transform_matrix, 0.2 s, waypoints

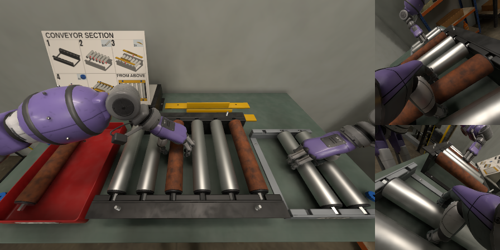R 381 -403 34, 0 0 -100, -1 100 0, 54, tips 16 12 125, 24 81 126, 7 81 125, -10 40 66. L 405 39 78, 0 0 -100, 0 100 0, 54, tips 15 -12 124, 24 -82 126, 6 -81 125, -10 -40 66. Base. Head 0 47. Camera 184 0 447, 68 0 -73, 0 -100 0
right matrix: -1.000 -0.014 -0.003 0.381 -0.014 1.000 0.002 -0.403 0.003 0.002 -1.000 0.034; gripper: 0.054; thumb: 0.016 0.012 0.125; index: 0.024 0.081 0.126; middle: 0.007 0.081 0.125; ring: -0.010 0.040 0.066
left matrix: -1.000 0.001 -0.001 0.405 0.001 1.000 -0.002 0.039 0.001 -0.002 -1.000 0.078; gripper: 0.054; thumb: 0.015 -0.012 0.124; index: 0.024 -0.082 0.126; middle: 0.006 -0.081 0.125; ring: -0.010 -0.040 0.066
base: 0.000 0.000 0.000
head: -0.001 0.821

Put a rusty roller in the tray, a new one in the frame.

right matrix: -1.000 -0.013 -0.002 0.381 -0.013 1.000 0.002 -0.403 0.002 0.002 -1.000 0.035; gripper: 0.041; thumb: 0.015 0.020 0.125; index: 0.024 0.073 0.126; middle: 0.007 0.072 0.125; ring: -0.010 0.041 0.065
left matrix: -1.000 0.003 -0.001 0.405 0.003 1.000 0.000 0.038 0.001 0.000 -1.000 0.078; gripper: 0.042; thumb: 0.015 -0.020 0.124; index: 0.023 -0.074 0.126; middle: 0.006 -0.073 0.125
